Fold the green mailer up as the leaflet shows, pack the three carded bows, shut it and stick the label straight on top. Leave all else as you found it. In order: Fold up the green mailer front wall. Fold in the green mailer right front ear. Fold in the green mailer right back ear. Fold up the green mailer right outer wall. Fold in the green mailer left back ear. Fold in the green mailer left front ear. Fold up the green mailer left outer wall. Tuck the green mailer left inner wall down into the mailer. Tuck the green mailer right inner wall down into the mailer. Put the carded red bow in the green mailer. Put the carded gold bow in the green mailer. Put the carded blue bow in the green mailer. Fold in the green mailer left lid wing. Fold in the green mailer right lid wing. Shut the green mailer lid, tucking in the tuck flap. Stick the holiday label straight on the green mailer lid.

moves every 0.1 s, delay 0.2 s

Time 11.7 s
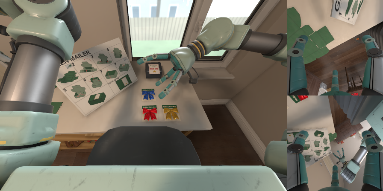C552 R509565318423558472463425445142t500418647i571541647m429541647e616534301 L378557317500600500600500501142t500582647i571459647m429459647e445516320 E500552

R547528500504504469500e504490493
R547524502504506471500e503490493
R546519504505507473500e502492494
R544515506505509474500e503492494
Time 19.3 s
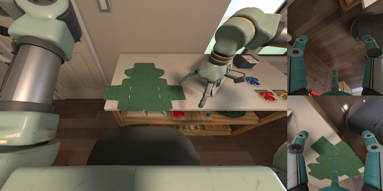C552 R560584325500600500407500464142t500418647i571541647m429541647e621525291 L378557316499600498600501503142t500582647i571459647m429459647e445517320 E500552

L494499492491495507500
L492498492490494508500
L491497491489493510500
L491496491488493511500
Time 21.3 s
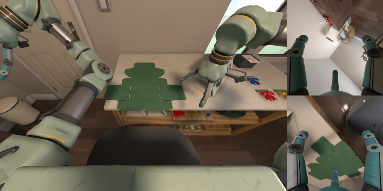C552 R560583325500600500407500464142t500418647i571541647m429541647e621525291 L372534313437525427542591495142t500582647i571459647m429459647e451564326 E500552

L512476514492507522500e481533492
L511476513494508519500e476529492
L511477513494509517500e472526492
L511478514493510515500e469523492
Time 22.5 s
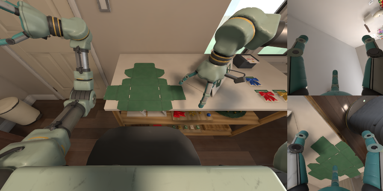C552 R560584325500600500407500464142t500418647i571541647m429541647e621525291 L387515334420459456476589461142t500582647i571459647m429459647e427592316 E500552

L531522539467511516500e456515475
L527527537463507518500e449510472
L520529533459501521500e442503469
L511528526457494524500e436494465
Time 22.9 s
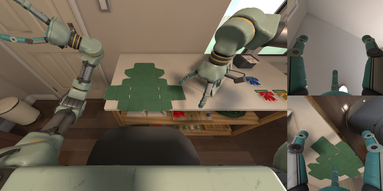C552 R560584325500600500407500464142t500418647i571541647m429541647e621526291 L397520348424436485456567440142t500582647i571459647m429459647e415598309 E500552

L501523519458488526500e433485463
L492518513460484528500e433477461
L487513511463484530500
L486509512465488532500
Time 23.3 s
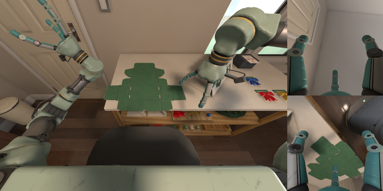C552 R560584325500600500407500464142t500418647i571541647m429541647e621525291 L401528358443419515449520416142t500582647i571459647m429459647e395598298 E500552

L490505515468496532500e445462456
L497502518471505529500e455463460
L506500520476513525500e466468467
L513499520479518520500e475472474
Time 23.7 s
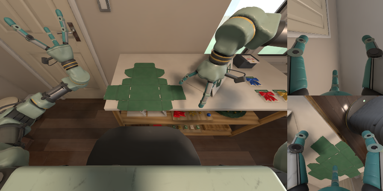C552 R560584325500600500407500464142t500418647i571541647m429541647e621525291 L398531363469415542462471412142t500582647i571459647m429459647e375587285 E500552

L519500518480521517500e480476478
L522501515480522515500e484478481
L523505512480522514500e486480482
L523508509479521513500e487481482
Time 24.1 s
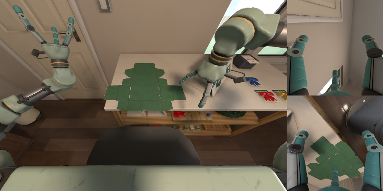C552 R560584325500600500407500464142t500418647i571541647m429541647e621525291 L403532371497424565457442431142t500582647i571459647m429459647e366578275 E500552

L522512506478520513500e488480483
L521516503477519513500e489482483
L518520499477517514500e490482483
L515524496476516513500e491483483
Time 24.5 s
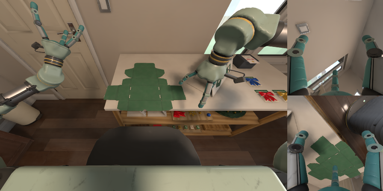C552 R560584325500600500407500464142t500418647i571541647m429541647e622525291 L411536375523443579454422457142t500582647i571459647m429459647e361571269 E500552

L512529494474514513500e492485483
L510532492472513511500e494487486
L509535491471512509500e495487489
L507539492469511505500e497490494
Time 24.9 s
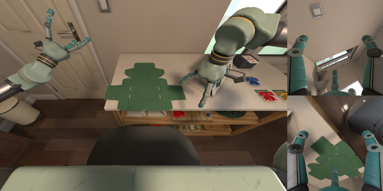C552 R560584325500600500407500464142t500418647i571541647m429541647e622526291 L416545374544470585460409488142t500582647i571459647m429459647e358566262 E500552

L507542494466510500500e499493500
L508544497462508495500e502496508
L512546501458506490500e505499517
L517547506454503485500e509503527
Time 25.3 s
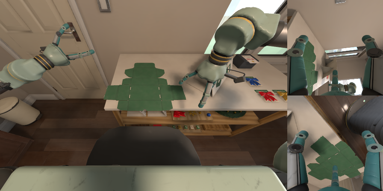C552 R560584325500600500407500464142t500418647i571541647m429541647e621525292 L418558372555501584465409524142t500582647i571459647m429459647e356562259 E500552

L522546511452499481500
L527543514452496479500
L530538515454493480500
L532532515456491482500
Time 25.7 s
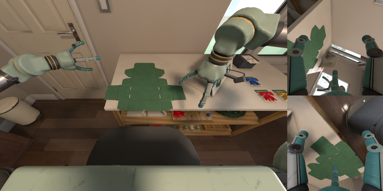C552 R560584325500600500407500464142t500418647i571541647m429541647e622526292 L424575375560530574453439564142t500582647i571459647m429459647e358562265 E500552

L533527514458489484500
L533524512460488486500
L532521511462486488500
L531518510463485491500
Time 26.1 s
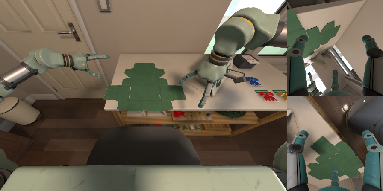C552 R560584325500600500407500464142t500418647i571541647m429541647e621525291 L433586379563550560438487577142t500582647i571459647m429459647e365563279 E500552

L530514508465484493500
L528512507467483495500e530485538
L526510505469483497500
L523507505471482498500
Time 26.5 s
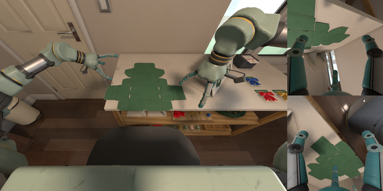C552 R560584325500600500407500464142t500418647i571541647m429541647e621525291 L443593382561565546426524563142t500582647i571459647m429459647e373561292 E500552

L521505504473481500500
L520503503475481501500
L518502502476481502500
L516500501478481503500
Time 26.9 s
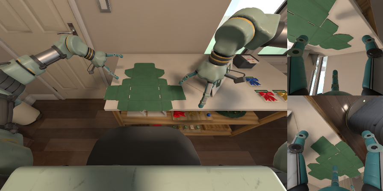C552 R560584325500600500407500464142t500418647i571541647m429541647e621526291 L450597384554576535417542537142t500582647i571459647m429459647e381557302 E500552

L515498501480480504500
L513497500483481504500
L512495500485481504500
L510495500486482504500
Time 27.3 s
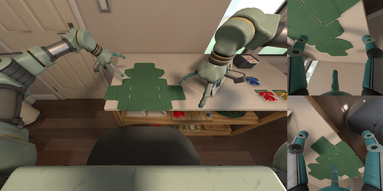C552 R560584325500600500407500464142t500418647i571541647m429541647e621525291 L455597385546585526411545507142t500582647i571459647m429459647e390552309 E500552

L509494500487483505500
L508495499489484505500
L507494499490485505500
L506494499492485504500
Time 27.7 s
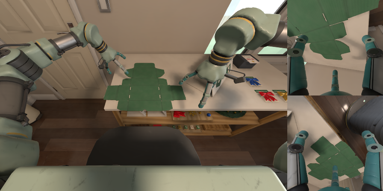C552 R560584325500600500407500464142t500418647i571541647m429541647e621525291 L458596385537591520410541482142t500582647i571459647m429459647e397547313 E500552

L505493499493486504500
L504494499494488504500
L503494499495489504500
L503494499496491503500
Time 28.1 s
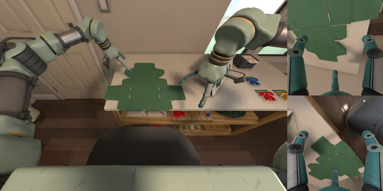C552 R560584325500600500407500464142t500418647i571541647m429541647e621525291 L460595385530594517413534464142t500582647i571459647m429459647e402543316 E500552

L503495498496492502500
L502496498497494502500
L501497498498496501500
L500497499499497501500
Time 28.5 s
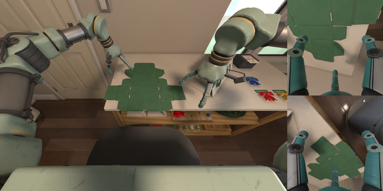C552 R560584325500600500407500464142t500418647i571541647m429541647e621525291 L461594385525596515416529454142t500582647i571459647m429459647e405541318 E500552

hold
L500498499
hold
hold
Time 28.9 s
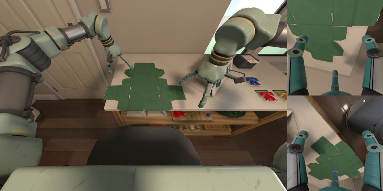C552 R560584325500600500407500464142t500418647i571541647m429541647e621525291 L461593385524596514418528451142t500582647i571459647m429459647e407540318 E500552

hold
hold
L498499498
hold
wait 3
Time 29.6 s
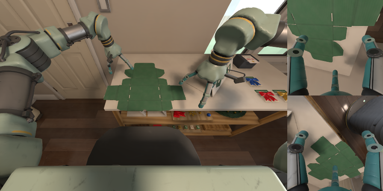C552 R560584325500600500407500464142t500418647i571541647m429541647e621525291 L461593385524596514418528451142t500582647i571459647m429459647e407540318 E500552

R493501517500507502500t500507500i494497500m506497500 L500500499t500493500i494503500m506503500
R487504536501515505500t500512500i490494500m510494500 Lt500488500i489506500m510506500
R481507551501521507500t500511500i490494500m510494500 L499501499t500489500i490506500m510506500
R480508557501524508500t500509499i491495499m509495499 L499501499t500491500i491506500m509505500
R479508558501524508500t500506500i491495500m509495500 L499501499t500494500i491506500m510505500
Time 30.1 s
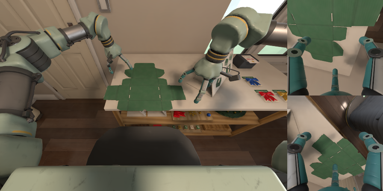C552 R557585331497600500404497472129t500427647i563536647m437536647e620526294 L461593385524596514418528451129t500573647i563464647m437464647e407540318 E500552

R479507558501524508500t500505500i490494500m510494500 L499501498t500495500i490505500m510506500
R479507557502524508500t500505500i490494500m510494500 Lt500495500i490505500m509506500
R479508557502524508500t500507500i490494500m510494500 L500501498t500493500i490505500m509506500
R479508557502524508500t500508500i490494500m510494500 Lt500492500i490506500m510506500
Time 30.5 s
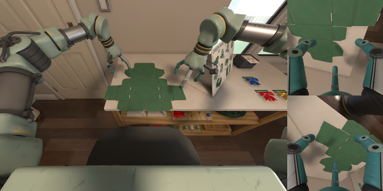C552 R550588350489599502401489498106t500436647i552530647m448530647e612530302 L461594385524596514418528451106t500564647i552470647m448470647e407540318 E500552

R480508557501524508500t500508500i496498500m504498500 L500501499t500492500i492505500m509505500
R480507555501523508500t500508500i496498500m504498500 L500501499t500492500i496503500m504502500
R481507553502522507500t500509500i497498500m503498500 Lt500492500i497502500m503501500
R483506546502520506500t500508500 L500501498t500492500
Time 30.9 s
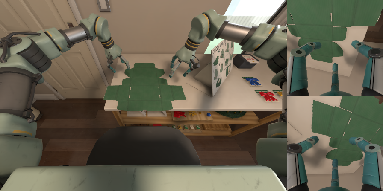C552 R543591368481598506405480524085t500445647i542524647m458524647e603535311 L461595385524596514418528451083t500555647i541476647m459477647e407541318 E500552

R485505539502517505500t500506499i487493498m513493498 L500501498t500495499i489507498m512507498
R490503525501511504500t500502500i499499500m501499500 Lt500498500i499500500m501501500
R495500513501506502500t500501500 Lt500498500i502499500
Lt500499500
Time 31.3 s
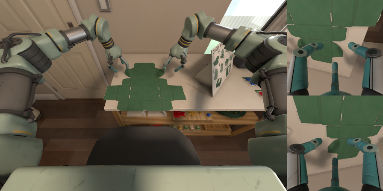C552 R538593383477597512414474544068t500455646i535520646m465520646e593539318 L461596385524596514418528451068t500546647i535480646m465480646e407541318 E500552

hold
Ri501501500m499501500
hold
hold
hold
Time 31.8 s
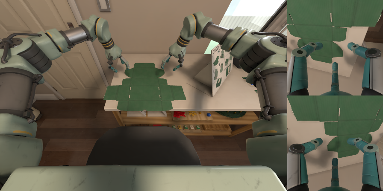C552 R537593386476596513416473547074t500455647i539522647m461522647e590540319 L461596385524596514418528451073t500545647i539478647m462478647e407541318 E500552

R499498498
hold
hold
R500498498
R500498498
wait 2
R500501498 L500501498
R500506498e496507501 L500506498e504508502
R500513498e496513501 L499513498e504514502
R500516499e496517502 L499516499e504518502
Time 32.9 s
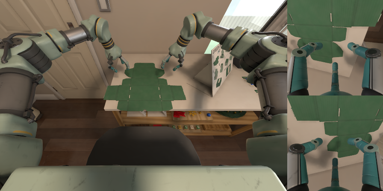C552 R537593386476596513416473547074t500455647i539522647m461522647e591540319 L461596385524596514418528451073t500545647i539478647m462478647e407541318 E500552

R499511499e496514502 L500511499e504514502
hold
hold
R500499498
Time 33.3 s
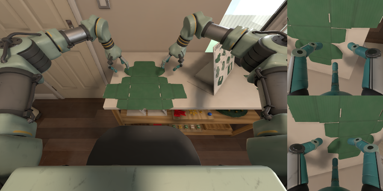C552 R537593386476596513416473547074t500455647i539522647m461522647e591539319 L461596385524596514418527451073t500545647i539478647m462478647e407541318 E500552

hold
hold
R500518499 L499522500
R500535499 L498543500
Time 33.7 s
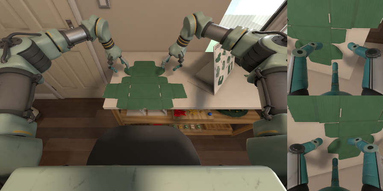C552 R537593386476596513416473547074t500455647i539522647m461522647e591539319 L461596384524596514418528451073t500545647i539478647m462478647e406541318 E500552

R500548499 L498554500
R500547499 L499548500
R499540499 L500530499
R500531498
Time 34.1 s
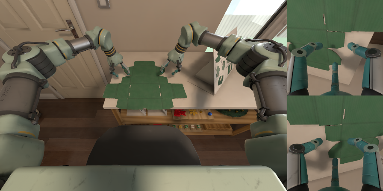C552 R537603386476596513416473547074t500455647i539522647m461522647e591544319 L460608385524596514417527451073t500545647i539478647m462478647e406547318 E500552

R500519498
hold
hold
hold
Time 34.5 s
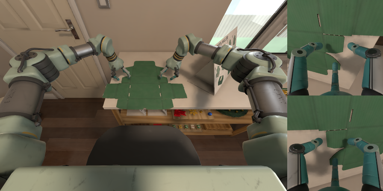C552 R537614386476596513416473547074t500455647i539522647m461522647e591551320 L460614385524596514418528451073t500545647i539478647m462478647e406552318 E500552

L500499499
hold
R500500498 L500500499
R500502498 L500502499
R500504498 L500503499
R500504499 L500505498
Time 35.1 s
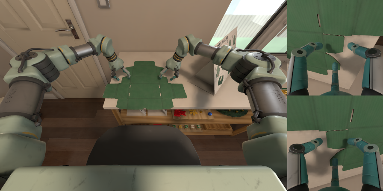C552 R537614386476596513416473547074t500455647i539522647m461522647e591552320 L460614385524596514418528451073t500545647i539478647m462478647e406552318 E500552

R500505499 L500505498
R500505499 L500505498
R500505498 L500505498
R500505498 L500505498
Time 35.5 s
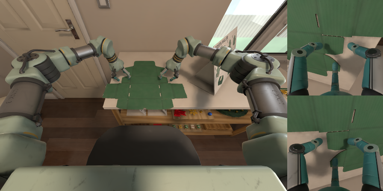C552 R537616386476596513416473547074t500455647i539522647m461522647e591553320 L461616385524596514418528451073t500545647i539478647m462478647e406553318 E500552

R500505498 L500505498
R500499499 L500499499
R499498499
R499498499
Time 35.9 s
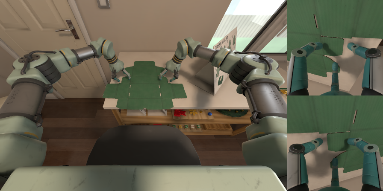C552 R537617386476596513416473547073t500456646i539522647m461522647e591554320 L460617385524596514417528451072t500544646i539478647m462478647e406554319 E500552

hold
hold
hold
L500498498
R497498496501501501500 L503498495
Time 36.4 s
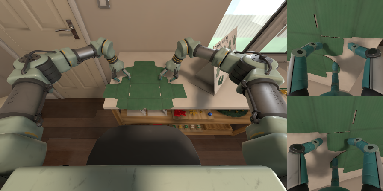C552 R537617386476596513416473547074t500455646i539522647m461522647e591554320 L460617385523596514417527451073t500545646i539478647m462478647e406554319 E500552

R494498492 L506497492t500501501
R491498489t500499501 L509497489
R490498488 L510497488
R492498487 L508498486501501500500
R495499485 L504498485t500499499
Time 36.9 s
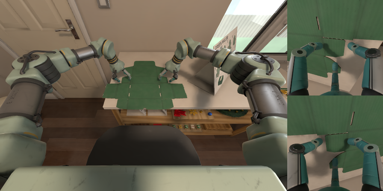C552 R535617384476596514416472547074t500455647i539522647m461522647e592554319 L462617383524596514418527451073t500546647i539478647m462478647e406553318 E500552

R498499483 L501499484
R500499483 L500498484
R500499487 L500499487
Rt500500499
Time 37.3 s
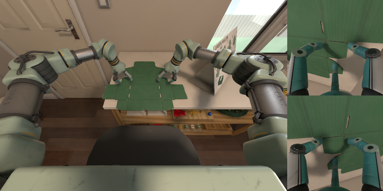C552 R533617380476596514416472547074t500455647i539522647m461522647e594554318 L464617379524596515417528451073t500545647i539478647m462478647e404553317 E500552

hold
hold
hold
R501482498501495498500t500504497i496498496m504498496 L498494503501500498500
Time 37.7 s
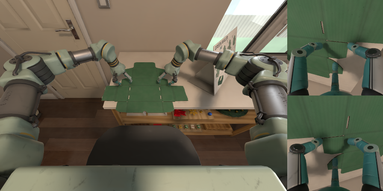C552 R533617377476596514416472547074t500455646i539522647m461522647e596554317 L464617376524596515417528452073t500544646i539478647m462478647e402553316 E500552

R502467495502489496500t500509493i489494487m511494487 L496490507502499497500t500501501
R496466487505480493500t500512489i489494487m511494487 L493486510503499495500
R489479477506472491500t500510491i497498497m503498497 L493485511504499495500
R482492470507467489500t500508497i494496499m506496499 L493486511504499495500
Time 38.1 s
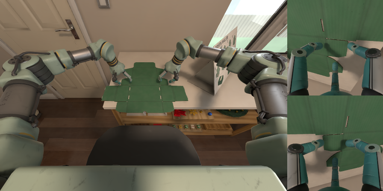C552 R534611377477596514413473541056t500462641i531518639m469518639e596551317 L463615378525595516418530452073t500545647i539478647m462478647e401553316 E500552

R479498467507465488500t500495502i499499497m501499497 L494486512505499495500
R478499467507465488500t500497499 L494489513505499494500
R479500466507465488500t500500496i501500497m500500497 L495492513506498493500
R479499466507465488500t500506497i494497497m506497497 L496494513507498492500
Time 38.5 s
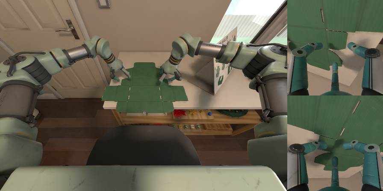C552 R529608368483598515402482506045t500467637i526515634m474515634e596545317 L461611382531593520420537452073t500545647i539478647m462478647e399553315 E500552

R479500465507465488500t500510497i486492492m514492492 L497495513508498491500
R479500465507465488500t500501499i501501500m499501500 L497496514508498491500
R479500466507465489500m494503503 L497496514508498491500
R479500466507464489500i508505504e479483506 L497496514507498492500
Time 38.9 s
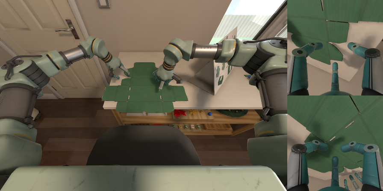C552 R523609358490598518406496467029t500474633i518510628m482510628e593541318 L460609387538588528425547454073t500545647i539478647m462478647e397556313 E500552

R479500466507464489500 L497496514507498492500
R480500466508464488500 L497496513507498492500
R480500465508465488500 L497496513507498492500
R480499466508465488500 L498496513507499492500
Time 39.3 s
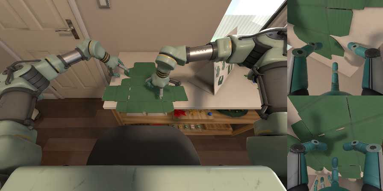C552 R516609347495597523426511434043t500470633i526515632m474515633e587535320 L459609392545582535430557456073t500545647i539478647m462478647e395560312 E500552

R479500465507465488500 L498496513507499492500
R479499466507465488500 L498496511506499493500
R480501466507465488500 L498496509505498494500
R481501466507465489500 L499497507505498495500
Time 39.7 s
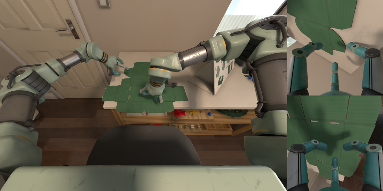C552 R510609337497595530459526412044t500470633i526515632m474515633e578529322 L459608397551575542436566460073t500545647i539478647m462478647e394564311 E500552

R482505468507467490500e464488503 L499497507504499495500
R486515475505475492500e467498505 L499497507504499495500
R491525484503484495500e475511507 L499497507504499496500
R496523491 L501498504503499497500
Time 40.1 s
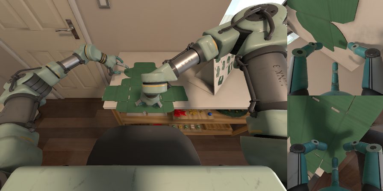C552 R503610327497593536498536407044t500470633i526515632m474515633e567524323 L458607400555570546441572462073t500545647i539478647m462478647e393567310 E500552

L501498502
R501504498
hold
hold
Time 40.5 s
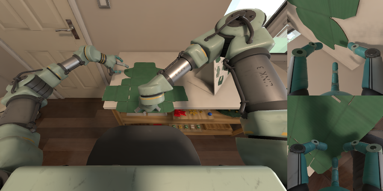C552 R502617324496593537508538408044t500470633i526515632m474515633e560527324 L458607402557566549444574464073t500545647i539478647m462478647e393569309 E500552

hold
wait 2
R502499500 L503498499
hold
L503498499
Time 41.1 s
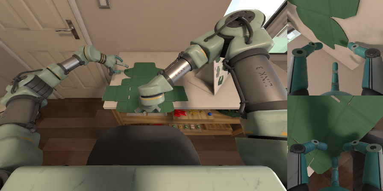C552 R502617324496593537508538408044t500470633i526515632m474515633e560527325 L458606402557566549444575464073t500545647i539478647m462478647e393569309 E500552

hold
hold
hold
R502505499 L505507501
